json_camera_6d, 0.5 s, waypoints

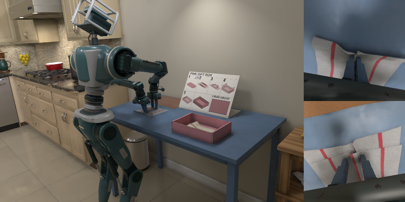R 20 51 1838, 4 97 25, 69 15 -70, 30. L -47 80 1760, 24 87 43, -69 -16 71, 4. Base. Camera 1374, -7 -96 -28
{"right": {"position": [0.020, 0.051, 1.838], "rotation": [0.718, -0.203, 0.666, 0.694, 0.151, -0.704], "gripper": 0.030}, "left": {"position": [-0.047, 0.080, 1.760], "rotation": [-0.686, 0.460, -0.564, -0.688, -0.159, 0.708], "gripper": 0.004}, "base": [0.000, 0.000, 0.000]}

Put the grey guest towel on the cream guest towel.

{"right": {"position": [0.021, 0.059, 1.840], "rotation": [0.723, -0.199, 0.662, 0.690, 0.151, -0.708], "gripper": 0.026}, "left": {"position": [-0.048, 0.081, 1.761], "rotation": [-0.693, 0.445, -0.567, -0.684, -0.160, 0.712], "gripper": 0.000}, "base": [0.000, 0.000, 0.000]}
